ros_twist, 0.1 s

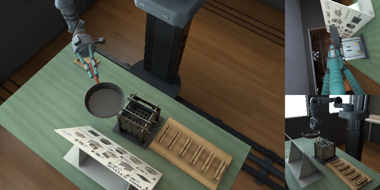R 551 0 1000, 54 84 -2, 48 -33 -81, 14. Base. Camera 970 512 1960, -42 -26 -87, -57 82 3

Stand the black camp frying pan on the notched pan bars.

twist: {linear: {x: -0.002, y: 0.106, z: 0.008}, angular: {x: 0.03, y: -0.03, z: 0.64}}
gripper: {position: 0.000}
cmd_vel: {linear: {x: 0.000, y: 0.000}, angular: {z: 0.00}}
